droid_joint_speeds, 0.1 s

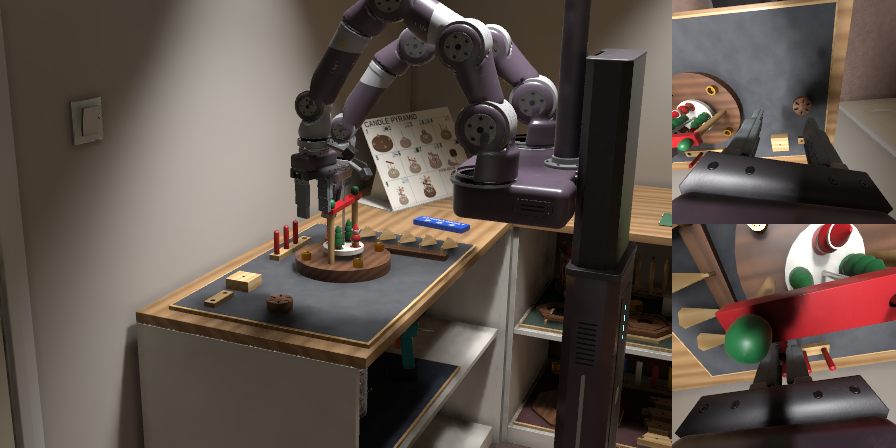R joints -11 42 36 68 -4 25 14, 543 -105 126, 17 0 -99, -1 100 0, 13. L joints 5 18 28 103 0 31 -20, 420 220 230, 0 0 -100, 26 97 0, 57. Torso joints 769. Base. Camera -409 1840 728, 42 -87 -28, -90 -43 0

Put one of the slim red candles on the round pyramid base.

[-0.02, 0.03, 0.02, -0.01, -0.01, -0.03, 0.04, 1.00, 0.00, 0.00, 0.00, 0.00, 0.00, 0.00, 0.00, 0.39, 0.000, 0.000, 0.000, 0.00]
